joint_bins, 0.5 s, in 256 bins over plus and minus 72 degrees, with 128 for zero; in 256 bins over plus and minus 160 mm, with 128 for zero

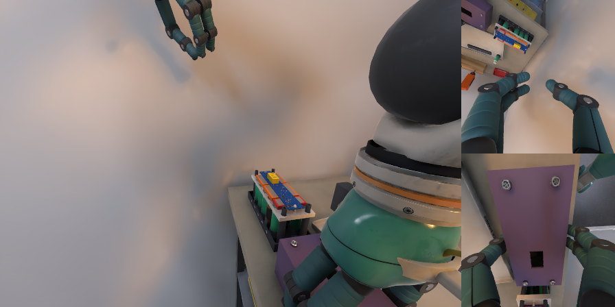R joints 107 32 -102 114 88 -62 -30, 329 -2 53, 0 -1 -100, -67 74 0, 86, tips 0 -55 145, 12 48 147, -12 48 147. L joints 150 -11 118 127 89 89 -8, 428 279 352, 50 -19 -85, 31 95 -3, 25, tips 0 21 144, 12 -21 146, -12 -21 146. Torso joints 473. Base. Head 33 20. Camera 186 51 266, 79 51 -34, 54 -84 0

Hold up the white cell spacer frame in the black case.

139 130 138 120 147 119 116 187 128 130 128 128 128 128 128 127 128 128 128 128 128 128 128 128 45 128 126 128 128 130 128 128 130 128 128 128 128 128 128 128
